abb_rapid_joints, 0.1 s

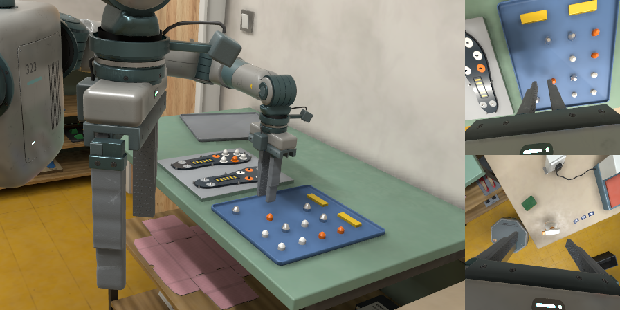R joints 4 125 3 123 -56 78 -151, 394 -456 321, 0 0 -100, 0 -100 0, 128. L joints 74 47 -79 110 -101 93 -84, 563 250 56, -1 1 -100, 56 -83 -1, 27. Torso joints 722. Base. Camera 503 -921 595, -2 93 -36, 100 5 7
T_ROB_R: MoveAbsJ [4.2,124.8,2.8,122.7,-56.4,77.7,-151.5], vmax, fine, tool0;
T_ROB_R: g_MoveTo 128.0;
T_ROB_L: MoveAbsJ [74.0,47.0,-79.2,110.3,-100.5,93.1,-83.6], vmax, fine, tool0;
T_ROB_L: g_MoveTo 27.0;
Set_torso [722.0];
Set_base [0.0,0.0,0.0];

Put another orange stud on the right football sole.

T_ROB_R: MoveAbsJ [4.3,124.8,2.7,122.8,-56.4,77.7,-151.4], vmax, fine, tool0;
T_ROB_L: MoveAbsJ [73.4,42.6,-79.8,107.7,-102.0,92.7,-81.9], vmax, fine, tool0;
Set_base [-0.1,0.1,0.0];
